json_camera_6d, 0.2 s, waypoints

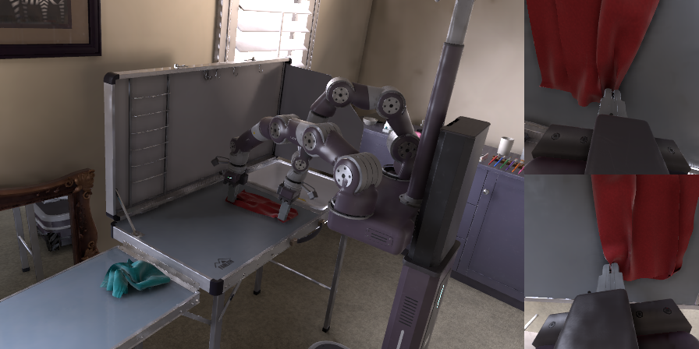R 76 152 1701, -26 89 38, 42 -25 87, 2. L -117 90 1795, -17 88 44, -43 34 -84, 2. Base. Camera 1580, 11 -92 -37
{"right": {"position": [0.076, 0.152, 1.701], "rotation": [-0.869, -0.388, 0.308, 0.420, -0.249, 0.873], "gripper": 0.002}, "left": {"position": [-0.117, 0.090, 1.795], "rotation": [0.889, 0.330, -0.317, -0.425, 0.341, -0.839], "gripper": 0.002}, "base": [0.000, 0.000, 0.000]}

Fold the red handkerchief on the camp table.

{"right": {"position": [0.076, 0.152, 1.700], "rotation": [-0.869, -0.388, 0.308, 0.420, -0.249, 0.873], "gripper": 0.003}, "left": {"position": [-0.116, 0.090, 1.795], "rotation": [0.889, 0.330, -0.318, -0.426, 0.340, -0.838], "gripper": 0.002}, "base": [0.000, 0.000, 0.000]}
